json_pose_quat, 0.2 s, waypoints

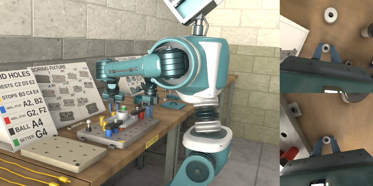R 300 -202 12, 0 0 -100, -1 -100 0, 27. L 494 -168 15, 9 -33 -94, -97 -26 0, 26. Base. Camera -266 1133 431, 42 -89 -20, -90 -44 6
{"right": {"position": [0.300, -0.202, 0.012], "rotation": [0.002, 1.000, -0.003, -0.001], "gripper": 0.027}, "left": {"position": [0.494, -0.168, 0.015], "rotation": [0.106, 0.781, -0.601, 0.137], "gripper": 0.026}, "base": [0.000, 0.000, 0.000]}

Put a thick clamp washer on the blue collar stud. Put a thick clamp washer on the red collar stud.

{"right": {"rotation": [0.002, 1.000, -0.003, 0.000], "gripper": 0.018}, "left": {"position": [0.493, -0.166, 0.019], "rotation": [0.103, 0.785, -0.596, 0.138], "gripper": 0.018}, "base": [-0.001, 0.000, 0.000]}
